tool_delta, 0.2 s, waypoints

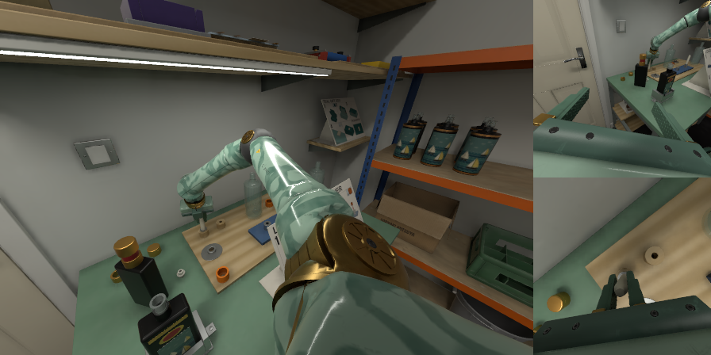R -268 484 576, -10 94 32, 96 0 28, 17. L -395 291 -199, -17 22 96, 96 25 12, 110. Base. Head -71 27. Camera 577, 0 45 89, 100 0 0

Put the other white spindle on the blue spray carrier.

R507500477500500500492 L500500500
